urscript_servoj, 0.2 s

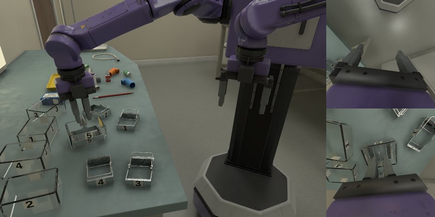R joints 104 -3 -56 65 -144 84 51, 566 -480 85, -3 3 -100, -80 60 5, 20. L joints 115 6 67 95 91 82 -124, 420 -60 146, 0 0 -100, 0 100 0, 94. Torso joints 647. Camera 1010 -24 431, -80 -36 -47, -41 91 0
servoj([1.8235, -0.0559, -0.9828, 1.1306, -2.5071, 1.4708, 0.8925]) # right
rq_move(202) # right
servoj([2.0068, 0.1013, 1.1746, 1.6650, 1.5856, 1.4395, -2.1572]) # left
rq_move(0) # left
set_torso([0.647])

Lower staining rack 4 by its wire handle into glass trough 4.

servoj([1.8632, -0.0519, -0.9760, 1.1320, -2.5334, 1.4980, 0.8196]) # right
